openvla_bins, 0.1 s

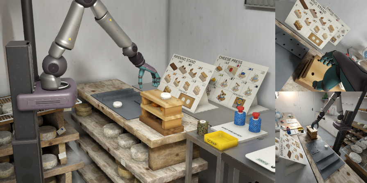R 53 -35 1988, 0 96 29, 87 -15 47, 64, tips 15 7 124, 21 86 125, 4 86 125, -13 87 122, -28 89 109. Base. Camera 768, 0 -95 -30

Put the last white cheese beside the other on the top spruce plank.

119 129 140 128 128 128 171 128 128 128 128 128 128 128 128 128 128 128 128 128 128 128 128 128 128
